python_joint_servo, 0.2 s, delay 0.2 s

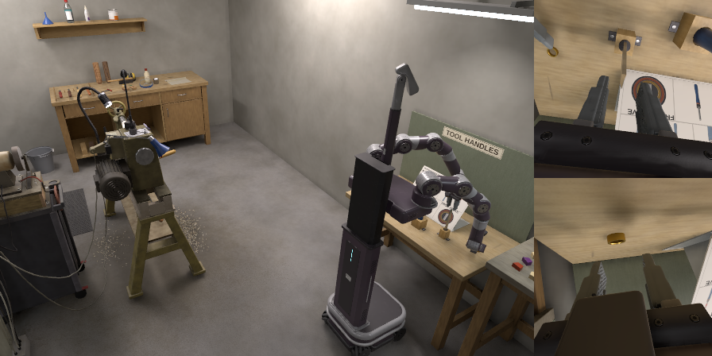R joints 30 93 25 59 129 53 3, 521 -294 57, 77 28 -57, -34 94 0, 48. L joints -35 61 11 73 -7 29 41, 486 -91 239, 12 -1 -99, 1 100 0, 36. Torso joints 846. Base. Camera -1439 -1228 1524, 42 76 -49, 88 -48 0
right.servo_j([0.523, 1.630, 0.430, 1.029, 2.247, 0.929, 0.044])
right.gripper.move(0.048)
left.servo_j([-0.609, 1.065, 0.184, 1.281, -0.129, 0.512, 0.709])
left.gripper.move(0.036)
torso.move(0.846)
base.move(0.000, 0.000, 0.000)

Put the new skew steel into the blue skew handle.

left.servo_j([-0.606, 1.199, 0.190, 1.181, -0.138, 0.472, 0.716])
